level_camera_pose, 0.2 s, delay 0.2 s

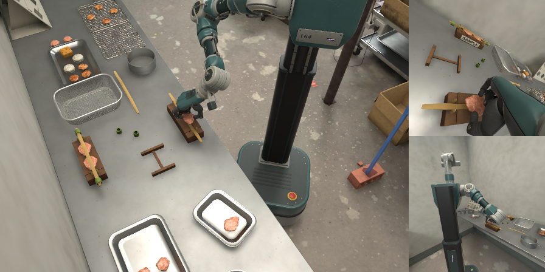R -66 1069 895, 0 100 0, -100 0 0, 22, tips 16 21 107, 17 72 107, 6 44 67, -10 41 60, -22 40 54. Base. Camera 1134, 0 80 61, 100 1 0
R483767474500600500400500500022t500500500i500500500m500500500r500500500l500500500 B500500500

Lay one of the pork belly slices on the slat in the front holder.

R483773474500600500400500497018t500502499i500497499r500500501
